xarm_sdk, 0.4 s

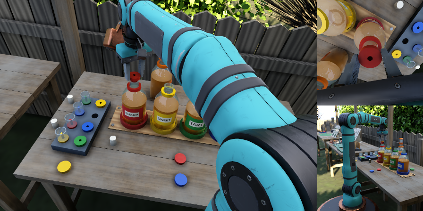R 591 104 246, 0 0 -100, -37 93 0, 43. Camera -23 169 691, 70 -19 -69, -18 -98 9
arm.set_servo_cartesian([591.4, 103.8, 246.0, 180.0, 0.2, -158.3])
arm.set_gripper_position(330)

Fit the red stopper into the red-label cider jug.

arm.set_servo_cartesian([591.4, 103.1, 241.9, 180.0, 0.2, -158.3])
arm.set_gripper_position(236)
